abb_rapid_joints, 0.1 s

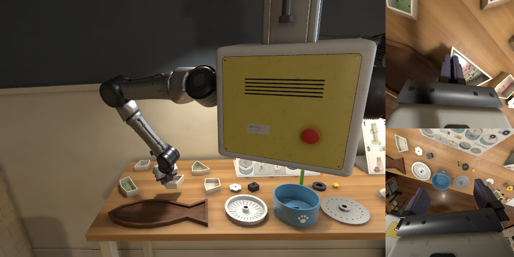R joints 99 10 -85 85 -80 94 24, 515 49 488, -1 7 -100, 79 -61 -5, 94. L joints -32 90 -47 125 -6 -61 -30, 150 524 96, 27 44 -86, 85 -53 0, 4. Torso joints 556. Base. Camera -614 -76 690, 82 46 -35, 47 -88 -6
T_ROB_R: MoveAbsJ [98.8,9.9,-84.7,85.1,-80.4,93.7,23.6], vmax, fine, tool0;
T_ROB_R: g_MoveTo 94.0;
T_ROB_L: MoveAbsJ [-31.5,90.2,-46.9,125.1,-5.9,-61.1,-30.4], vmax, fine, tool0;
T_ROB_L: g_MoveTo 3.6;
Set_torso [555.6];
Set_base [0.0,0.0,0.0];

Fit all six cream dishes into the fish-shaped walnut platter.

T_ROB_L: MoveAbsJ [-32.8,90.1,-48.4,127.0,-15.0,-59.2,-36.7], vmax, fine, tool0;
T_ROB_L: g_MoveTo 0.0;
Set_base [0.0,0.1,0.0];
